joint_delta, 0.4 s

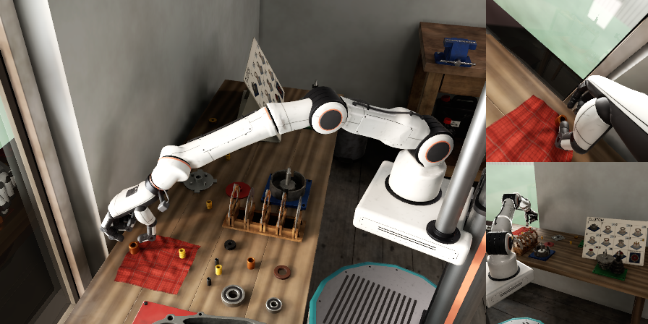R joints -42 61 51 -18 34 11, 705 588 44, -1 7 -100, 87 49 3, 21, tips 24 37 155, 24 97 157, 9 62 105, -14 57 94, -30 56 84. Torso joints 514. Base. Camera -31 1226 1008, 40 -70 -59, -86 -51 1

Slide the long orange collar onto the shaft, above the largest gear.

R502498504502497499501i500500500m500500500r500500500l500500500 B500500500
